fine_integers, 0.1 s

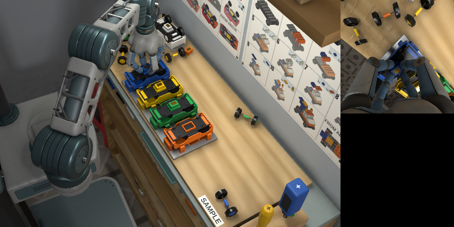R 416 166 104, 0 1 -100, 7 -100 -1, 27, tips 0 -23 158, 24 0 157, 0 23 158, -24 0 157. Base. Camera 51 -813 1135, 26 57 -78, 91 -42 0
41634,16601,10389,-31330,-1138,51,2744,0,-2336,15764,2368,0,15743,0,2309,15780,-2444,0,15731,0,0,0

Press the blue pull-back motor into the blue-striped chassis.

41644,16603,10391,-31330,-1141,54,1727,0,-1824,15765,1861,0,15744,0,1700,15781,-1932,0,15733,8,0,1
